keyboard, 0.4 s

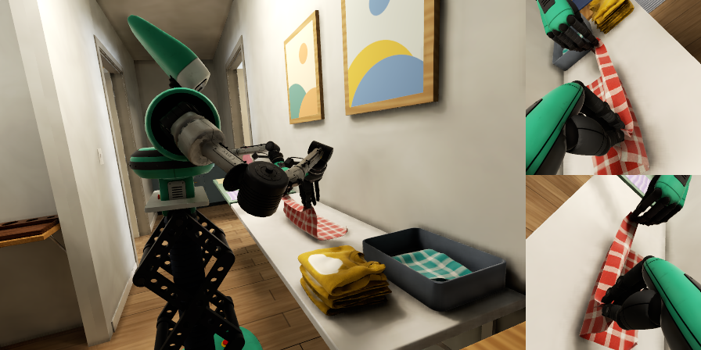R 138 268 903, 1 100 -1, -23 1 97, 0, tips 16 41 125, 22 52 126, 5 49 126, -13 47 121, -28 49 109. L 67 267 1134, 1 100 0, -37 0 93, 0, tips 15 -41 125, 21 -53 126, 5 -49 127, -13 -47 122, -28 -49 109. Base. Camera 408, -1 16 99, 100 9 0

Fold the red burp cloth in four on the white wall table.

R> a35 f35 s11 L> a35 f35 s10
